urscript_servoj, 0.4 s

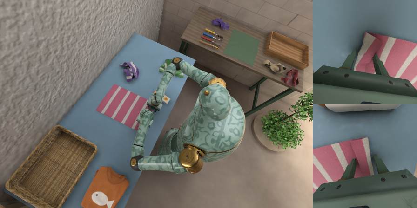R joints 91 24 -109 111 95 -87 28, 409 -73 14, 6 0 -100, -100 1 -6, 51. L joints 62 26 -75 111 94 -119 28, 416 77 15, 7 0 -100, 100 0 7, 50. Torso joints 275. Base. Camera 295 417 1148, 8 -43 -90, -90 -42 12
servoj([1.5831, 0.4242, -1.8956, 1.9457, 1.6494, -1.5140, 0.4880]) # right
rq_move(137) # right
servoj([1.0824, 0.4556, -1.3169, 1.9378, 1.6320, -2.0854, 0.4958]) # left
rq_move(138) # left
set_torso([0.275])
set_base([0.000, 0.000, 0.0000])

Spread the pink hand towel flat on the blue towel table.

servoj([1.5806, 0.4237, -1.8988, 1.9528, 1.6419, -1.5137, 0.4976]) # right
rq_move(177) # right
servoj([1.0783, 0.4596, -1.3201, 1.9478, 1.6297, -2.0838, 0.5019]) # left
rq_move(170) # left
set_base([0.000, 0.000, -0.0001])
